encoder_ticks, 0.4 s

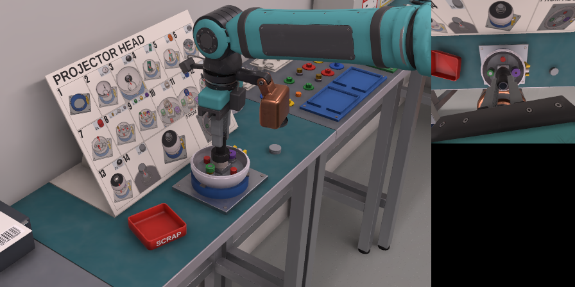R joints -5 0 104 0 76 167, 653 52 122, 1 0 -100, 32 -95 0, 21. Camera -72 837 803, 57 -61 -55, -73 -69 1
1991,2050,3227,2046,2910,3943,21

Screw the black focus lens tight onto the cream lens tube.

1992,2051,3227,2047,2910,3961,36
